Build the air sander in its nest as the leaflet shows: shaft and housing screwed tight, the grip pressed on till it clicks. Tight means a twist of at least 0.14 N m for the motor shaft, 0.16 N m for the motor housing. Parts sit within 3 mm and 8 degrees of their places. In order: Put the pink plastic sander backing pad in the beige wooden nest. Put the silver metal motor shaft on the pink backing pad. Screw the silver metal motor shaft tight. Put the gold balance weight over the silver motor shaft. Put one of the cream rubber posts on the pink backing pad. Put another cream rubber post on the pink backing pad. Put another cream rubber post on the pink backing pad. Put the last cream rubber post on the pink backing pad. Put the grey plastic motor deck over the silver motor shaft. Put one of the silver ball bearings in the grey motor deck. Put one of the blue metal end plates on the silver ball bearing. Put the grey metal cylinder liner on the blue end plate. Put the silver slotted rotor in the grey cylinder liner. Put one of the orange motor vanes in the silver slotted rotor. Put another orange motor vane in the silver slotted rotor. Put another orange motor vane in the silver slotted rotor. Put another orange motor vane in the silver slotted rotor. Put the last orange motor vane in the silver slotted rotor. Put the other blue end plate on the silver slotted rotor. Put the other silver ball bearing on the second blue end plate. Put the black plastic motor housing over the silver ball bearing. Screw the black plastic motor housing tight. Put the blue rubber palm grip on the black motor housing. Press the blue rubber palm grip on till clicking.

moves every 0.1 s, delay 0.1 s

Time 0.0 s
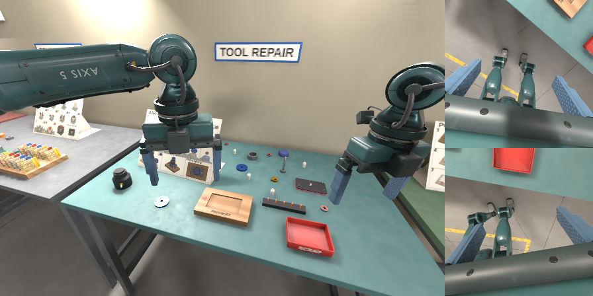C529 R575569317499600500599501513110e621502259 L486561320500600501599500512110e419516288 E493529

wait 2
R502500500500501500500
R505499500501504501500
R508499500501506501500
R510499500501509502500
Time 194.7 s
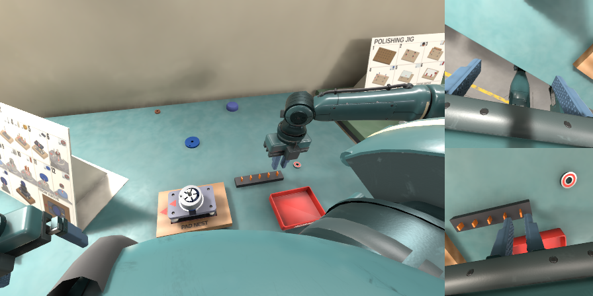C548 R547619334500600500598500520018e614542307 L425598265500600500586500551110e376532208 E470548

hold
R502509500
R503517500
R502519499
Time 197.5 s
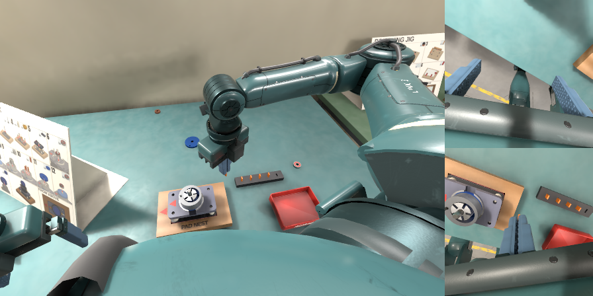C548 R502599315500600500568500573002e577542335 L425598265500600500586500551110e376532208 E470548

R449491480500480500500e440494511
R454495482500482500500e446495505
R465502486500487500500e461500502
R478507491500492501500e475505499
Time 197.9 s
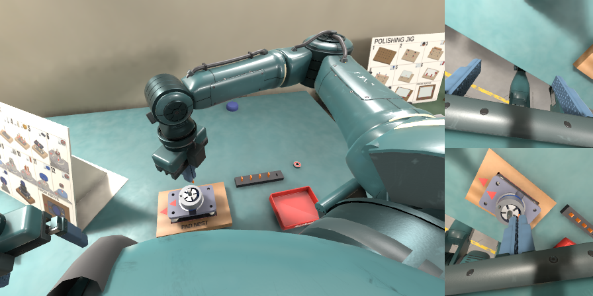C548 R482596307501600500546500589002e552540339 L425598265500600500586500551110e376532209 E470548

R490507496500496501500e491504500
R497503499
hold
hold
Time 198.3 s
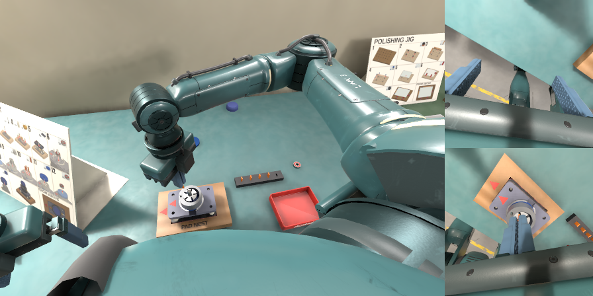C548 R478598305500600500541500591002e545542339 L425598265500600500586500551110e376532209 E470548

hold
hold
hold
R501500500
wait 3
R501507499
R502513498500499500500
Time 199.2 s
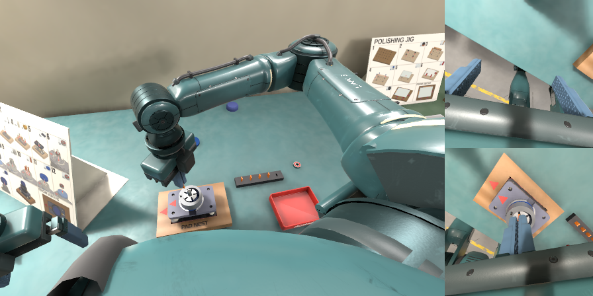C548 R478598305500600500541500591002e546542339 L425598265500600500586500551110e376532208 E470548

R503513498
R502508499
R501506500
R500506499
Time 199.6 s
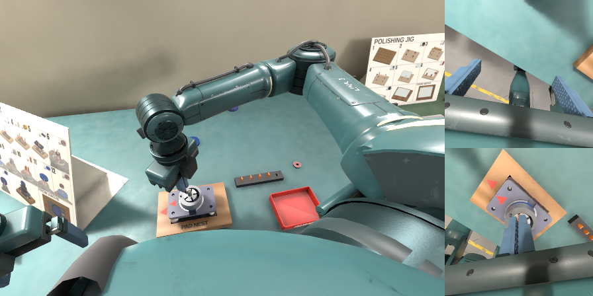C548 R479603305500600500541500591002e546544339 L425598265500600500586500551110e376532208 E470548

R500505500
R500504500
R500503500
hold
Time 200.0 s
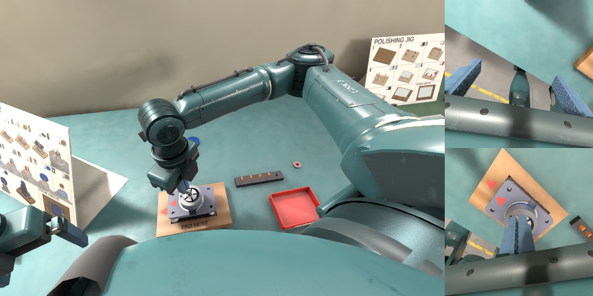C548 R479605305500600500541500591002e546545339 L425598265500600500586500551110e376532208 E470548

hold
hold
R500502500
R500503500
R500503500
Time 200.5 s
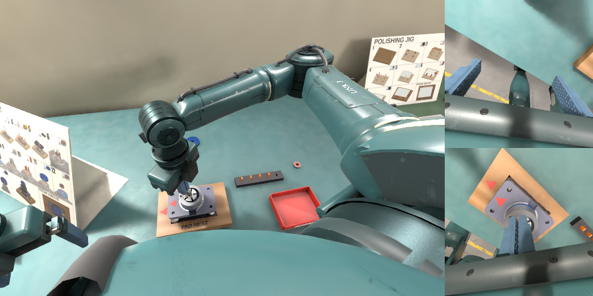C548 R479606305500600500541500591002e546546339 L425598265500600500586500551110e376532208 E470548

hold
hold
hold
R500500500500500500510
R500500500500500500507
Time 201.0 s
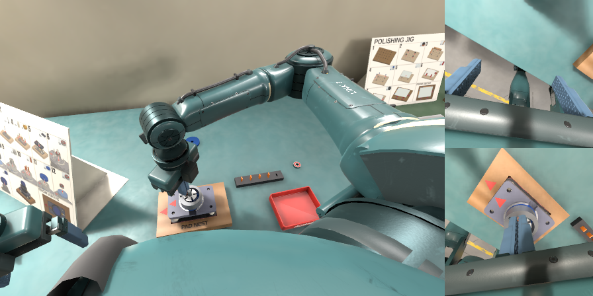C548 R479606304500600500541500591002e546546339 L425598265500600500586500551110e376532208 E470548

hold
hold
R500496500
R500490500
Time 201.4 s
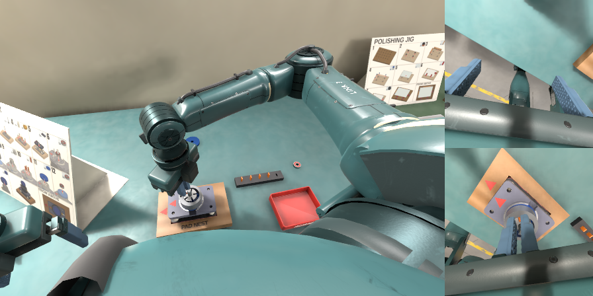C548 R479606304500600500541500591008e546546339 L425598265500600500586500551110e376532208 E470548

R504485502500501500510
R511486505500505500500
R522491510500510500500
R534496515500515500500
